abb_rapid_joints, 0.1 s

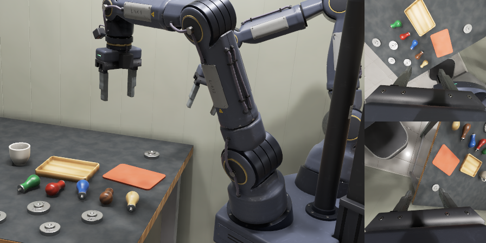R joints -40 22 -10 103 -11 49 67, 431 -2 204, 21 23 -95, 47 83 30, 70. L joints 1 11 1 82 -20 87 -2, 436 311 290, 0 0 -100, -7 -100 0, 70. Torso joints 487. Camera -639 1107 684, 68 -66 -33, -68 -73 7
T_ROB_R: MoveAbsJ [-40.4,22.1,-9.6,102.9,-11.3,48.6,66.5], vmax, fine, tool0;
T_ROB_R: g_MoveTo 70.0;
T_ROB_L: MoveAbsJ [1.1,10.8,1.4,82.3,-20.4,87.2,-2.5], vmax, fine, tool0;
T_ROB_L: g_MoveTo 70.0;
Set_torso [487.4];

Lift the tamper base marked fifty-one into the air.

T_ROB_R: MoveAbsJ [-44.5,21.6,-12.3,110.0,-9.5,33.5,82.2], vmax, fine, tool0;
T_ROB_L: MoveAbsJ [-0.5,14.3,3.0,84.0,-20.9,83.5,-4.2], vmax, fine, tool0;
